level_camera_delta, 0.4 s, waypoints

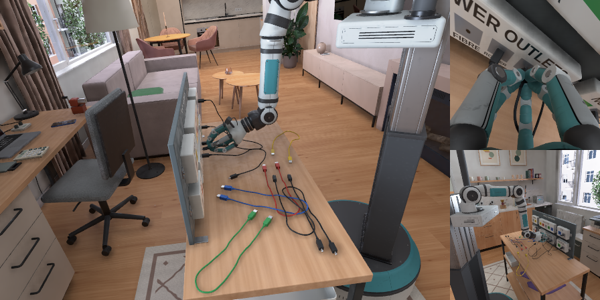R -101 508 970, -90 42 -7, 5 28 96, 9, tips 0 -13 146, 11 -4 145, 7 10 145, -6 12 146, -13 -6 146. Base. Camera 1410, -4 48 87, 100 9 0

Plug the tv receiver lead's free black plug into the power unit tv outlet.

R486496499500500501491t500501499i499501499m499499499r501496498l504503498 B500500500
